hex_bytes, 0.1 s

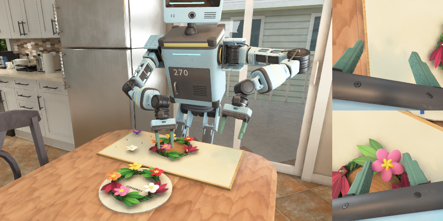R -6 465 963, 11 87 -48, -98 1 -21, 52. L 270 384 908, -33 87 -38, -75 0 66, 80. Base. Camera 1264, 0 29 96, 100 1 0

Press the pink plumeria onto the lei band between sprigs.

8017FB8078008008009D7800800800800800800460800800800
